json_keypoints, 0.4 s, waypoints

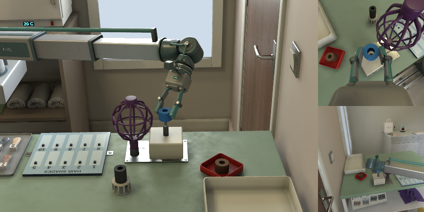R 826 -547 153, -38 -67 -64, -87 50 0, 42. Camera 861 -1924 899, -4 88 -47, 100 2 -3
{"arm": {"points": [871.8, -467.2, 229.5, 853.3, -562.7, 152.7, 799.4, -531.9, 152.5]}}

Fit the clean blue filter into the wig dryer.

{"arm": {"points": [871.6, -467.5, 201.5, 849.4, -560.7, 124.5, 803.5, -534.6, 124.4]}}
